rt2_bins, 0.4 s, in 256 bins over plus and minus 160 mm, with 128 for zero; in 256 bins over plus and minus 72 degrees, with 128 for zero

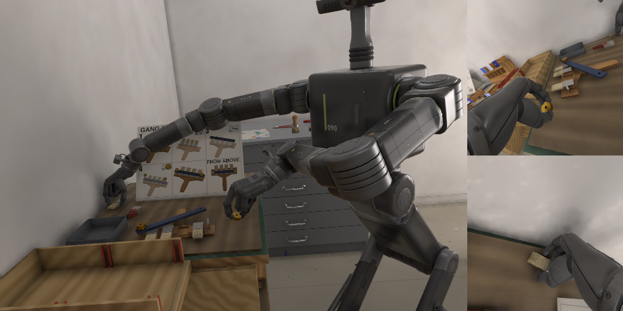R 622 -602 26, 16 14 -98, 65 -76 0, 23, tips 15 20 124, 15 73 125, 6 43 74, -10 40 67, -21 39 60. L 392 -104 78, 28 -25 -93, -94 12 -31, 17, tips 15 -30 124, 24 -60 125, 6 -64 126, -10 -43 56, -22 -42 51. Base. Camera 822 660 473, -48 -84 -25, -85 52 -10

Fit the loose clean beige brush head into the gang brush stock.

0 128 128 128 128 128 128 215 128 133 128 128 124 128 128 128 128 128 128 128 128 128 128 128 128 128 128 128 128 250 128 128 128 128 128 128 128 128 128 128 128 128 128 128 128 128 128 128
